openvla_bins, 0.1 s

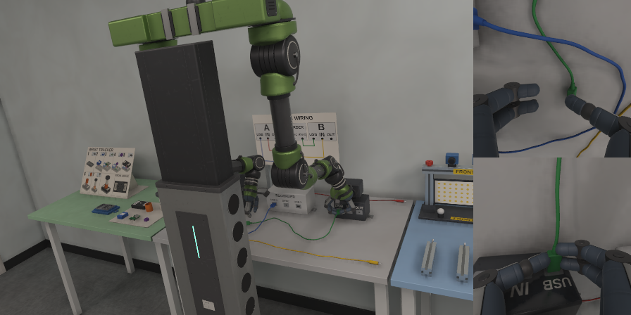R 432 241 1703, 2 86 51, -94 -16 30, 8, tips 0 -11 126, 12 13 129, -12 16 131. L 66 258 1813, 4 91 40, -30 40 -87, 31, tips 0 25 129, 12 -24 131, -12 -24 130. Base. Camera 1576, -15 -94 -29

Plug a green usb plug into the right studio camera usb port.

128 128 127 128 128 128 0 128 126 131 128 129 129 128 130 130 128 128 128 128 128 128 64 128 128 128 128 128 128 128 128 128 128 128 128
